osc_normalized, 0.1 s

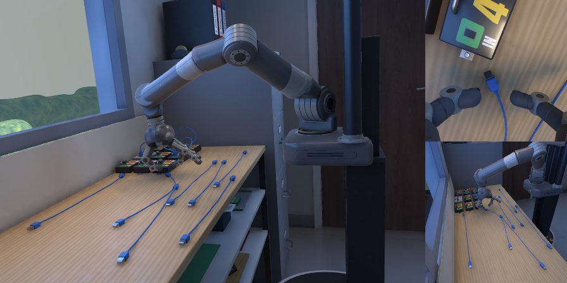R 597 162 34, -9 -10 -99, -92 -36 12, 37, tips 0 -32 157, 30 121 160, 0 29 160, -30 122 159. Base. Camera -11 1330 378, 33 -92 -19, -94 -32 -9

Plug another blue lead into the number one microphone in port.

[-0.002, 0.003, 0.000, 0.042, -0.004, -0.283, 0.50, 0.000, 0.000, 0.000, 0.000, 0.011, -0.008, 0.000, 0.000, 0.000, 0.000, 0.000, 0.000, 0.000, 0.000, 0.000]
